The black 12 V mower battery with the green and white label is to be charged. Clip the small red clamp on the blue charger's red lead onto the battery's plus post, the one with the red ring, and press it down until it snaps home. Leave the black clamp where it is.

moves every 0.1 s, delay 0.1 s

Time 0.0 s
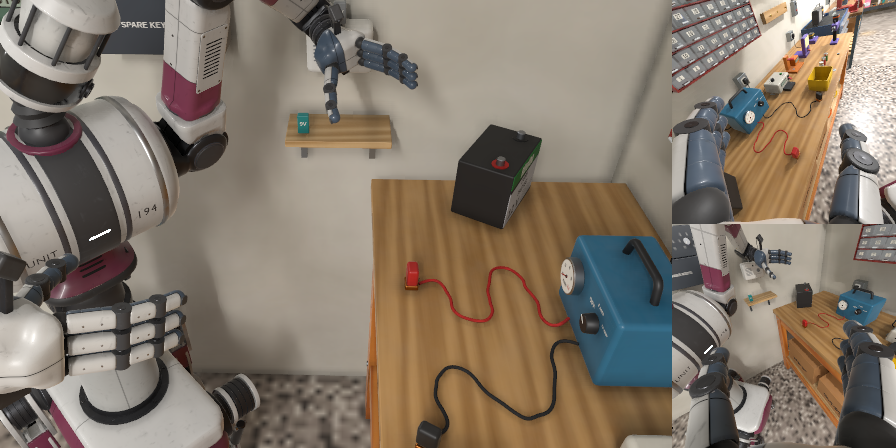C539 R446606352548528583586503449126t500425645i523574647m500574647r477574647e340595322 L517611474548535419413533462126t500576645i523426647m500426647r477426647e456555459

hold
Li500498499r500498499
Li500490495r500490495
Li500486493r500486493
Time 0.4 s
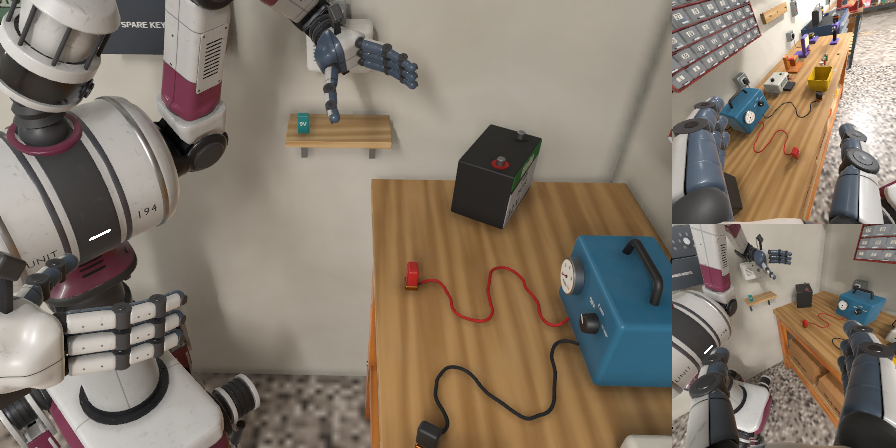C539 R446606352548528583586503449126t500425645i523574647m500574647r477574647e340595322 L517611474548535419413533462126t500576645i523423645m500426647r477423645e456555459

Li500481489r500481489
Li500485491r500485491
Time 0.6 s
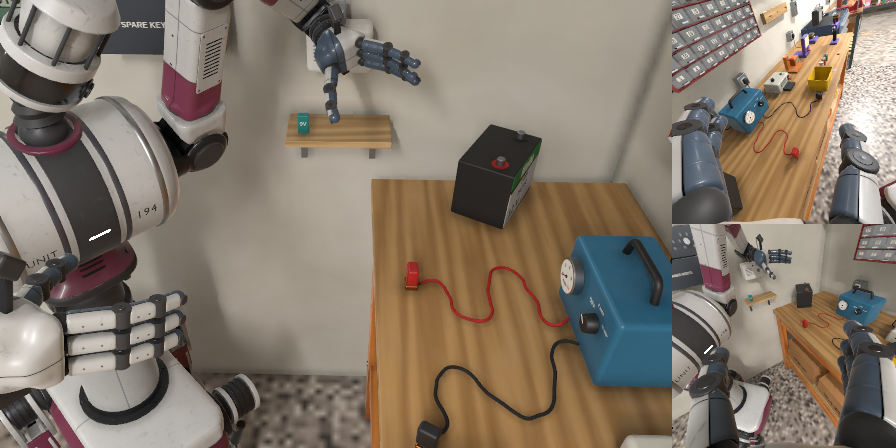C539 R446606352548528583586503449126t500425645i523574647m500574647r477574647e340595322 L517611474548535419413532462126t500576645i523412640m500426647r477412640e456555459

Li500488492r500488492
Li500491493r500491493
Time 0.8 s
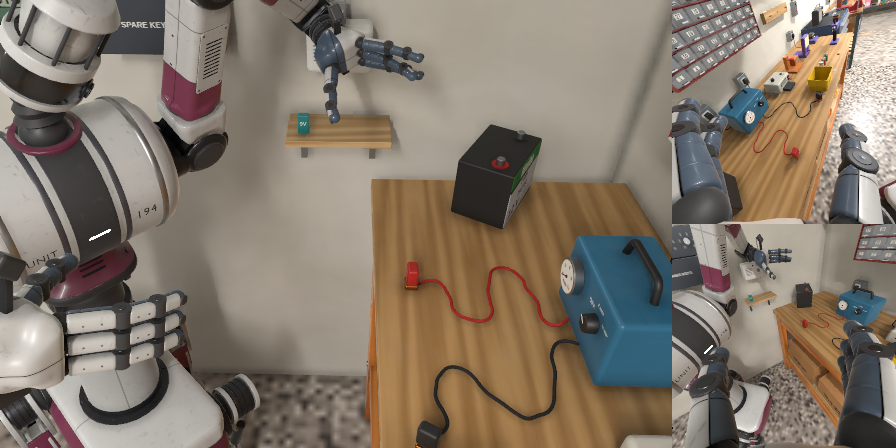C539 R446606352548528583586503449126t500425645i523574647m500574647r477574647e340595322 L517611474548535419413532462126t500576645i523403634m500426647r477403634e456555459

hold
Lt500499500m500501500
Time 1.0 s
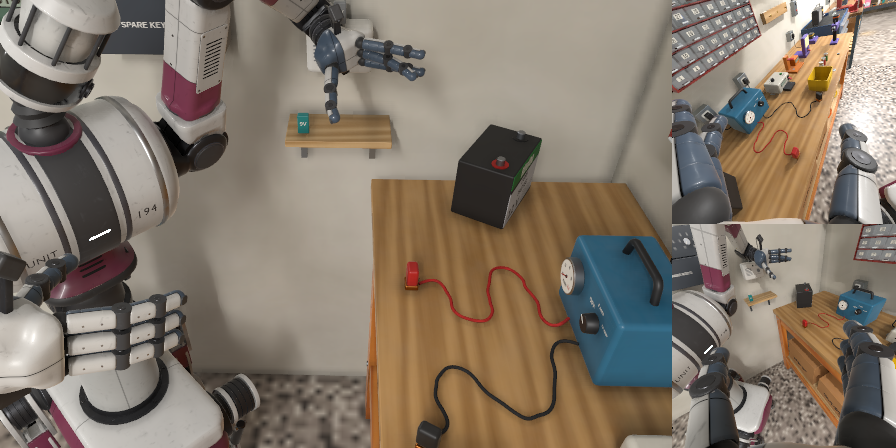C539 R446606352548528583586503449126t500425645i523574647m500574647r477574647e340595322 L517611474548535419413532462126t500576645i523399630m500426647r477399630e456555459

L506503497t500491500m500509500
L515508494t500488500m500512500
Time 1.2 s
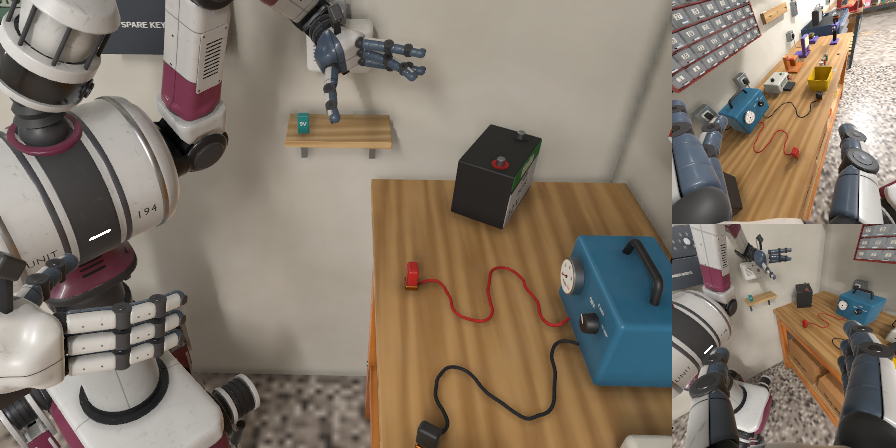C539 R445606352548528583586502449126t500425645i523574647m500574647r477574647e340595322 L518612474548535419413532462126t500573645i523398629m500429647r477398629e457555459

L526515491499499500500t500489500m500511500
L536520489497497499500t500491499m500511499e528509500
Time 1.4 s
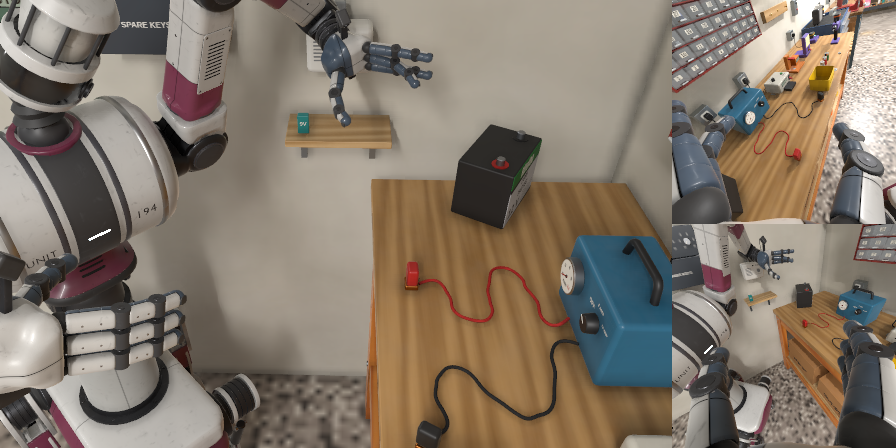C539 R446606352548528583586503449126t500425645i523574647m500574647r477574647e340595322 L523615472548534419413532462109t500565645i523398629m500438647r477398629e461556459

L540525489494494497500t500493500m500511500e533511503
L541528491490491496500t500494500m500511500e534512509
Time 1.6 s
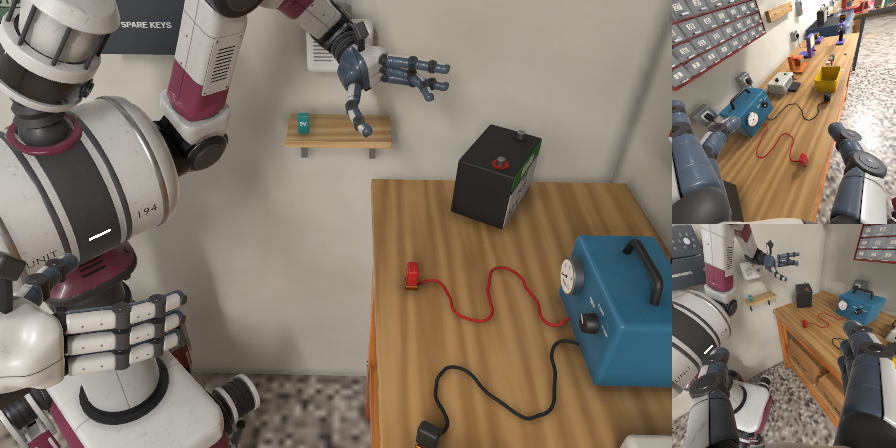C539 R446606352548528583586503449126t500425645i523574647m500574647r477574647e340595322 L532620469551530420415532458098t500560645i523398629m500445647r477398629e468558459

L537529492487488497500t500494500m500512500e533512512
L532528493486487498500t500493499m500512500e530512513
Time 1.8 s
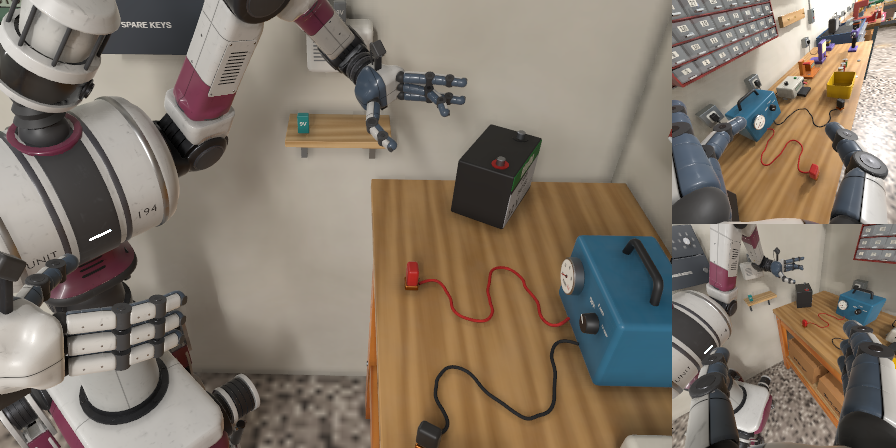C539 R446606352548528583586503449126t500425645i523574647m500574647r477574647e340595322 L540626468558521421419529449088t500557646i523398629m500452647r477398629e475561462

L527527493486487500500t500492499m500512500e526512512
L523528493487487503500t500491500m500505500
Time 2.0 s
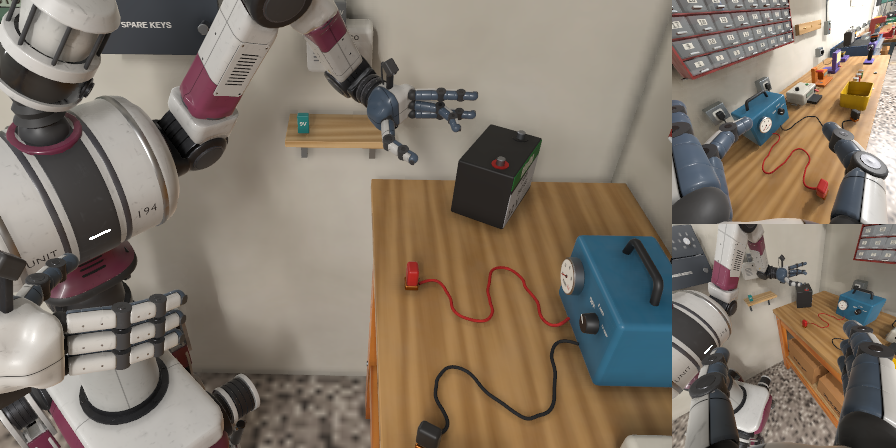C539 R446606353548528583586502449126t500425645i523574647m500574647r477574647e340595322 L546631466565513425425524439076t500553645i523398629m500459647r477398629e481564465

L519527492489486507500t500491500m500505500e517512498
L514525492491486510500t500491500e513514484
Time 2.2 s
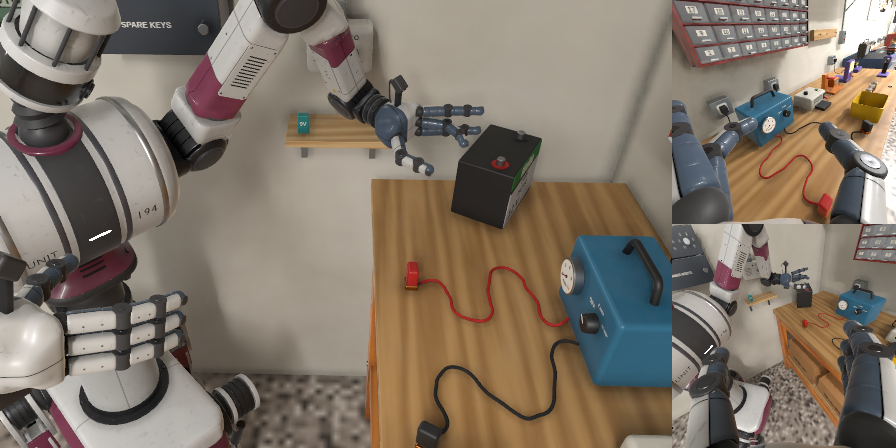C539 R446606352548528583586503449126t500425645i523574647m500574647r477574647e340595322 L551637464571510431430515430069t500548645i523398629m500461647r477398629e485567465

L508523493493487512500t500491500m500502500e505509478
L506521493496488514500t500499500m500506499e496504479
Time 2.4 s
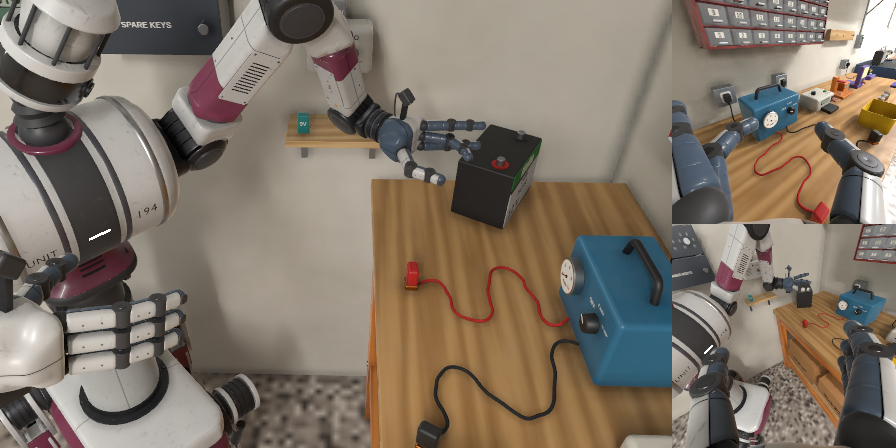C539 R446606352548528583586502449126t500425645i523574647m500574647r477574647e340595322 L553642463577513437436505423063t500543645i523398629m500463647r477398629e487569461

L504519494499489515500t500490499i500504504m500519496r500504504
L501517494501490516500t500498500i500500499m500502500r500500499
